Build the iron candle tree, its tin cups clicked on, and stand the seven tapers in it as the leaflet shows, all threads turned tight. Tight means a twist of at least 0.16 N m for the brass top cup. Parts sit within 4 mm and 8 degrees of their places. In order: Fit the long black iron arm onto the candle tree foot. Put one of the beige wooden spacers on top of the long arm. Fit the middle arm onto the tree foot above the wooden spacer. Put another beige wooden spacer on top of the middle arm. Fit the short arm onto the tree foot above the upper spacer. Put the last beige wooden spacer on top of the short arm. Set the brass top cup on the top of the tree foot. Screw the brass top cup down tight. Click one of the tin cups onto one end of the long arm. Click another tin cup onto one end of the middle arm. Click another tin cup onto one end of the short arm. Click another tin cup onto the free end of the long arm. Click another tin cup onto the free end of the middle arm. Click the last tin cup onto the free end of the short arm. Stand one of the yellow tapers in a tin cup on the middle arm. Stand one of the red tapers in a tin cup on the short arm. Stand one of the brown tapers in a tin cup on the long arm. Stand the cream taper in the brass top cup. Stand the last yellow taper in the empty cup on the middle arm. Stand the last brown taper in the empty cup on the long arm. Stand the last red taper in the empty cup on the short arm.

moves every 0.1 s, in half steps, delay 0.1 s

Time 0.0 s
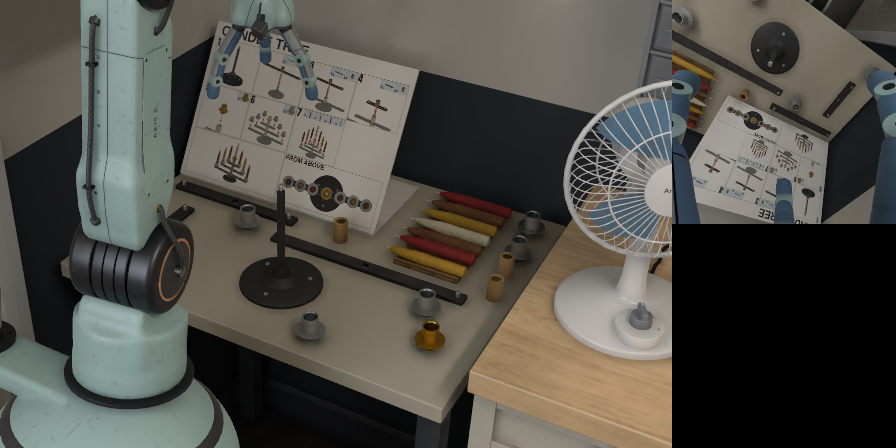C533 R479669606500600499412500548142t500418647i571541647m429541647e448595525

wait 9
R500500500500502500500t500501500i499500500m501500500
R502504502500510500500t500512500i490494500m510494500
R506510501500518500500
R510516501500528500500t500511500i491495500m509495500
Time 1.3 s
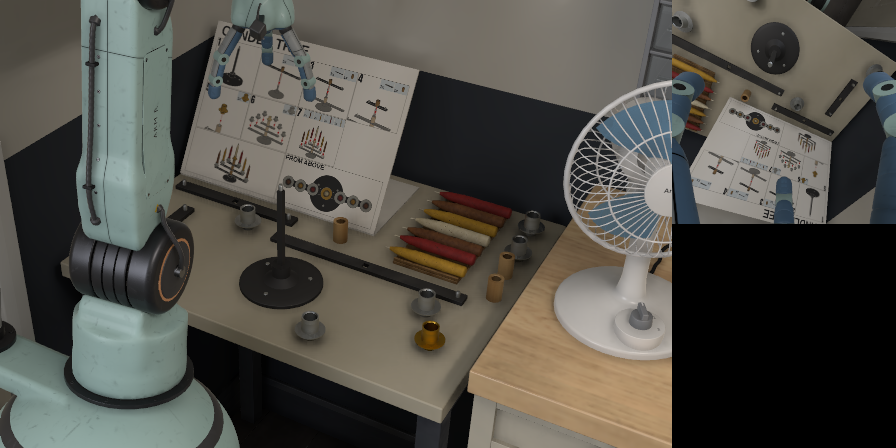C533 R479670606500600499415500552135t500425647i565538647m435538647e448595525

R510518503500534500500t500507499i491495499m509495499
R510520503500536500500t500506500i491495500m509495500
R512520503500538500500t500505500i491495500m509495500
R512520503500538500500t500506500i490494500m510494500
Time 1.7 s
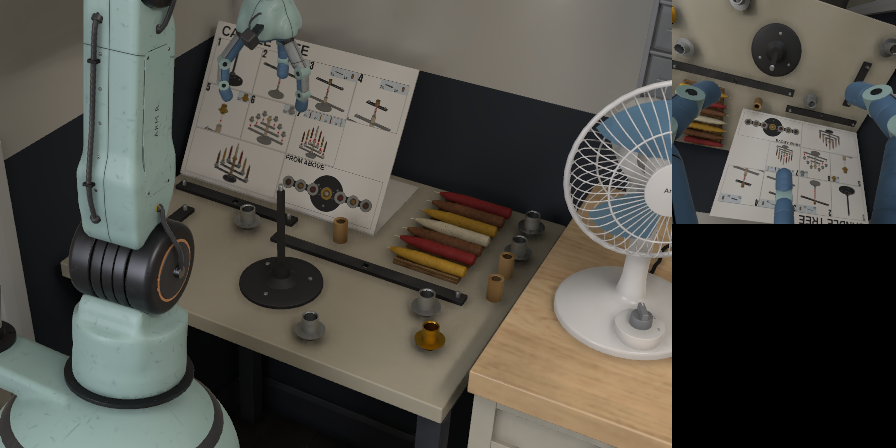C533 R481674607500600499431500572111t500435647i554531647m446531647e449595527

R512520503500538500500t500507500i490494500m510494500
R512520503500538500500t500508500i490494500m510494500
R512520503500538500500t500508500i490494499m510494499
R510520503500536500500t500508500i490494495m510494495
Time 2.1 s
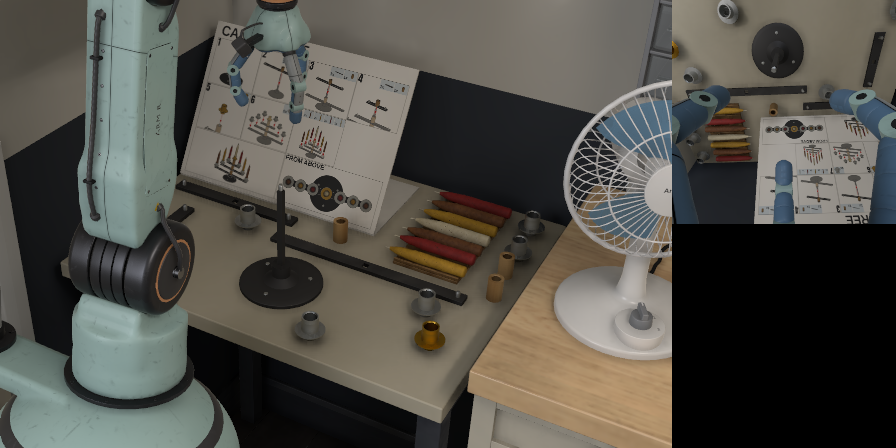C533 R484678607499600499455501589088t500443647i543525647m457525647e450595530

R510520503500536500500t500508500i490494491m510494491
R512520503500538500500t500508500i489494487m511494487
R512520503500538500500t500511495i496498494m504498494
R512520503500536500500t500512491i496498494m504498494
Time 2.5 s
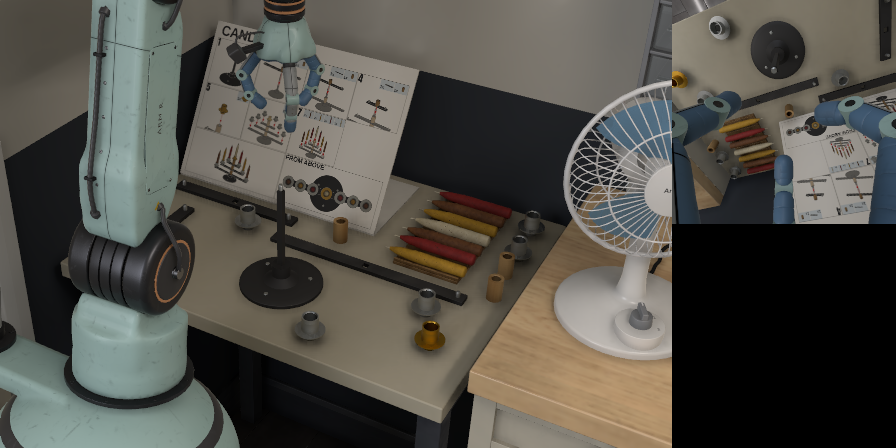C533 R486683608499600499482501598061t500453647i530517636m470517636e451596532

R510518503500536500500t500512488
R512520503500538500500t500512491i495497497m505497497
R512520503500538500500t500518495i483490490m517490490
R512520503500536500500t500499501i500500499m500500499
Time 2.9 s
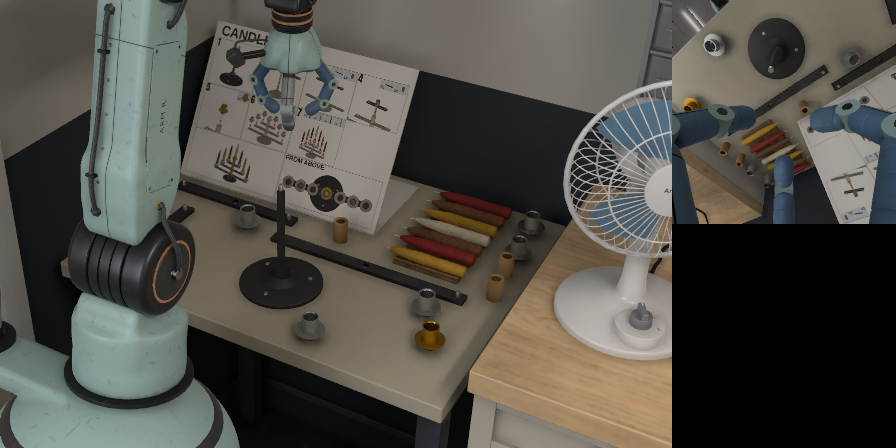C533 R489687608499600499510501599045t500468635i526515633m474515633e452596535

R510520503500536498500t500497498i504502501m496502501
R510520503500538498500i509505504m491505504
R512520503500538500500
R512520503500538500500
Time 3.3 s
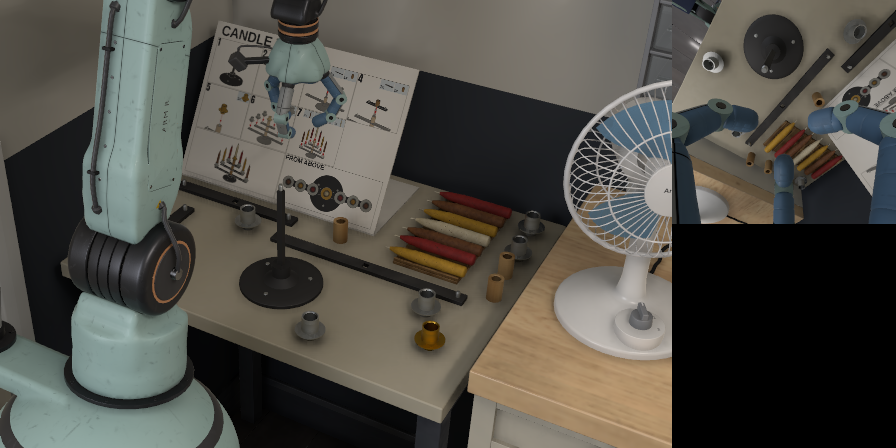C533 R491692609499600499538501592045t500468633i526515632m474515632e454597537

R512520501500536500500
R512520501500536500500
R512520503500536500500
R510520503500538500500
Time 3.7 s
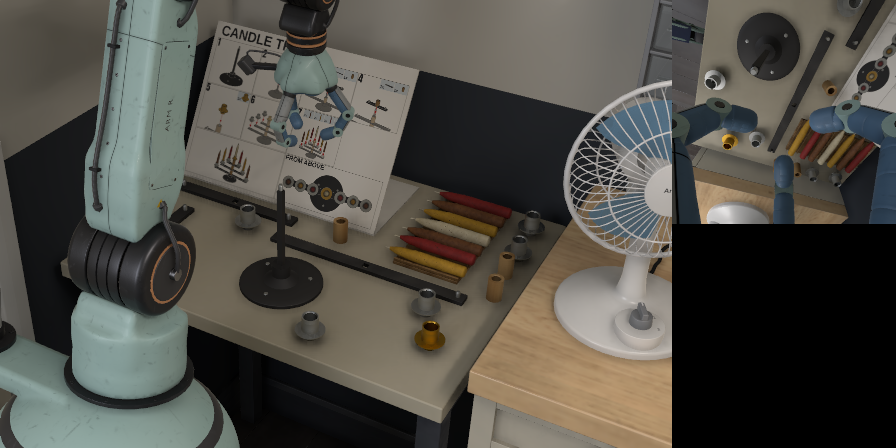C533 R494696609499600499559502580047t500468632i527516632m473516632e455598540

R510522503500538500500
R512522503500538500500
R512520503500536500500
R512520503500536498500
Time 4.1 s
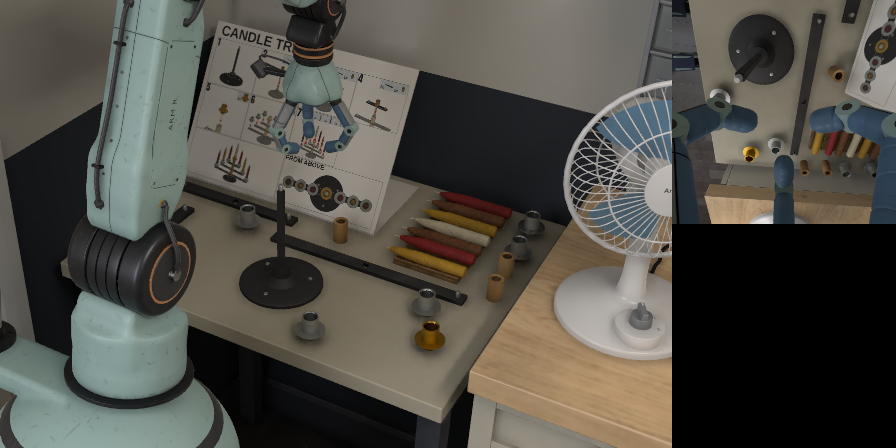C533 R497701610499600499582502557047t500468632i527516632m473516632e457599543

R512520501500538498500
R510520501500538500500
R510522501502538500500
R512522503500536500500
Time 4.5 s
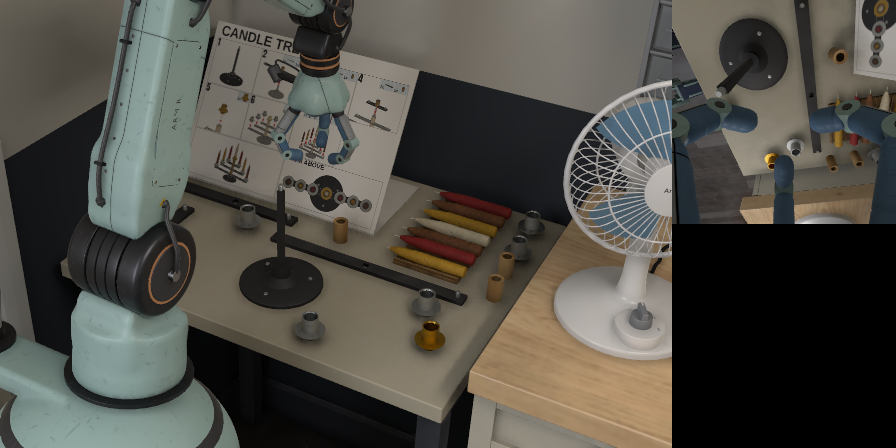C533 R499705610499600499595501532047t500468632i527516632m473516632e459600546

R512522501500536500500
R512520503500536500500
R510520501500538500500
R510522501500538500500
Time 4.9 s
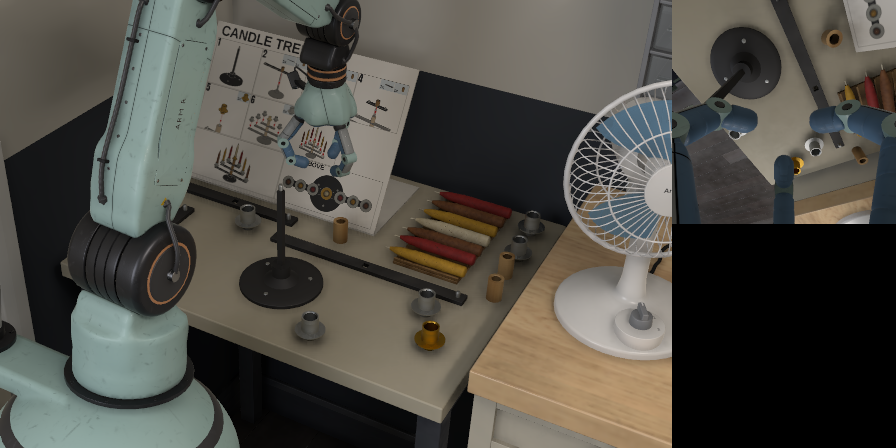C533 R502710611499600499600501504047t500468632i527516632m473516632e462601548

R510522501500538498500
R512522501500538498500
R512520501500536500500
R510520501502536500500
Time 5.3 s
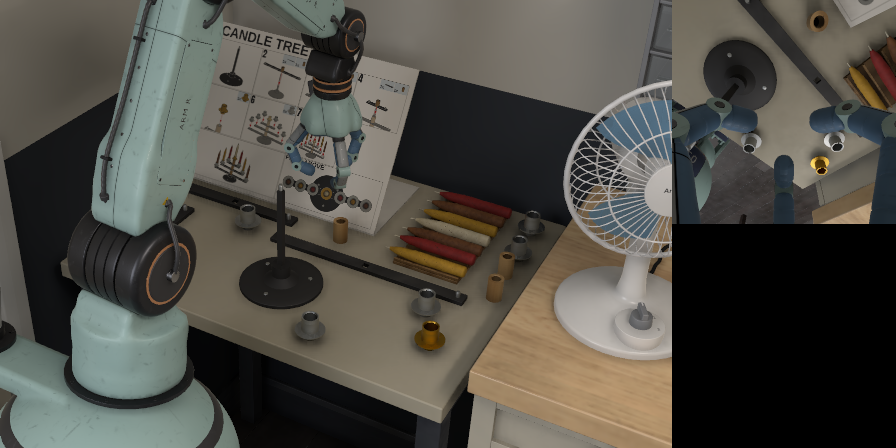C533 R504715611499600499597500476047t500468632i527516632m473516632e464603551

R510522501500538500500
R510522501500536500500
R512522501500538500500
R510522501500538500500
